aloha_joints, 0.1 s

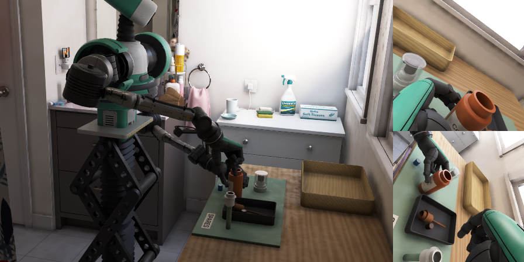R joints 101 77 -118 114 97 -33 -47, 450 -252 1026, 30 -11 -95, 33 94 0, 37, tips 15 11 125, 15 82 125, 6 44 74, -10 40 66, -21 39 59. L joints -8 12 -32 98 -30 -12 114, 441 -39 913, 40 -86 -33, -91 -42 0, 45, tips 15 -15 124, 24 -74 125, 6 -75 125, -10 -43 56, -22 -42 51. Torso joints 390. Base. Camera 657 -1541 1529, -23 94 -27, 97 25 4
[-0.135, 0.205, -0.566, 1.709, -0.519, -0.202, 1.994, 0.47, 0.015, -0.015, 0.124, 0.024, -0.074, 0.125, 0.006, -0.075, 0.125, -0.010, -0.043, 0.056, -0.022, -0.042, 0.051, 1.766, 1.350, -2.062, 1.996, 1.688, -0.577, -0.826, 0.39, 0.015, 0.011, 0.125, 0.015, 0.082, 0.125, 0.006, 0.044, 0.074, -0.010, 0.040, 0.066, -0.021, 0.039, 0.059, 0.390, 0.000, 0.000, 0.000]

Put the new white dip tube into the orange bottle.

[-0.135, 0.203, -0.565, 1.705, -0.521, -0.200, 1.993, 0.31, 0.019, -0.059, 0.109, 0.021, -0.051, 0.118, 0.005, -0.055, 0.119, -0.011, -0.042, 0.056, -0.021, -0.041, 0.052, 1.755, 1.342, -2.065, 1.988, 1.687, -0.566, -0.830, 0.35, 0.015, 0.014, 0.125, 0.015, 0.078, 0.125, 0.006, 0.044, 0.074, -0.010, 0.040, 0.066, -0.021, 0.040, 0.058, 0.390, 0.000, 0.000, 0.000]
